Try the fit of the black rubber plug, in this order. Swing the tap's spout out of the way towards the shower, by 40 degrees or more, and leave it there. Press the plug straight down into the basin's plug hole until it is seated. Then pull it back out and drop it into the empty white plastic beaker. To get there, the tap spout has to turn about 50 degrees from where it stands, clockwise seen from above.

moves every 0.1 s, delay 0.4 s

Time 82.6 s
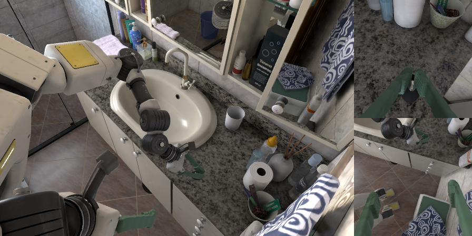C551 R478629293518590540594496467124e455567190 L532722359570571489485500401004e454653444

L481502547500499500500
L480503546500499500500
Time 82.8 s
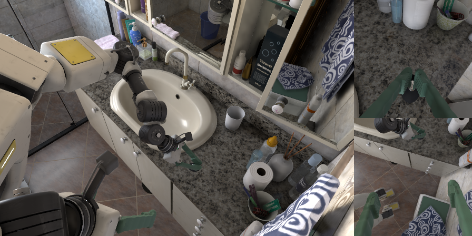C551 R478629293518590540594496467124e455567190 L528720368570571490485500401004e446649452

L481505547500498500500
L481507547
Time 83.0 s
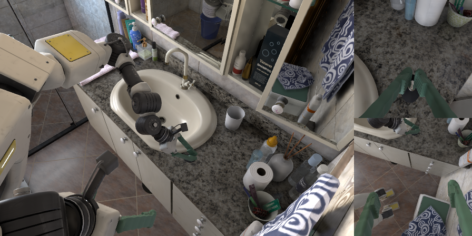C551 R478629293518590540594496467124e455567190 L524721378570571490486500401004e437644458

L481510546500499500500
L482512545
